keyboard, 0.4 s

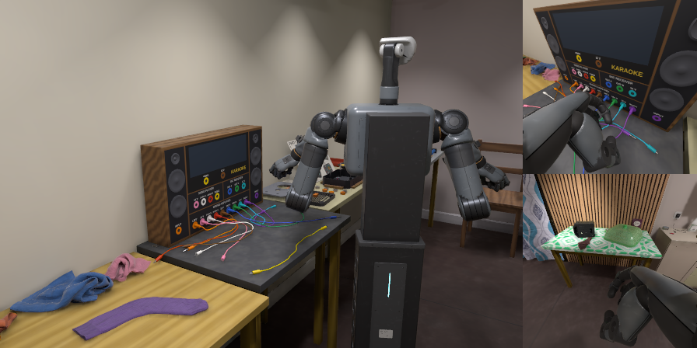R 970 496 1686, 29 84 45, 70 13 -70, 10, tips 17 28 107, 26 65 109, 6 44 75, -13 40 67. L 87 492 1907, -5 84 54, 95 -13 28, 10, tips 18 -28 107, 26 -64 109, 6 -44 75, -13 -40 67. Base. Camera 702, 0 25 97, 100 1 0

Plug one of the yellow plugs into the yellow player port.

R> x1 L> a1 x1 B 0 0 -3.9
